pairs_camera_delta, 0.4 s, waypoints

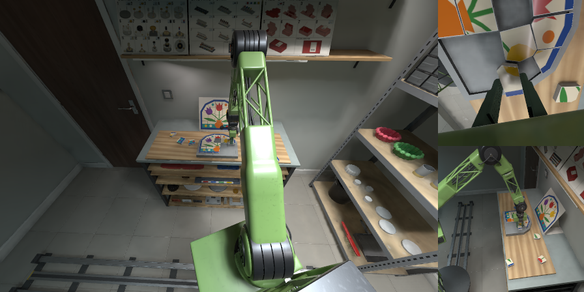R 98 -33 1161, 0 71 70, -1 -70 71, 35. Base. Camera 1740, 0 -71 -70

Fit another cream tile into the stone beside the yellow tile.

position x=-1 y=+6 z=+7 grip=-11 | base forward=+0 left=+0 turn_left=+0.0
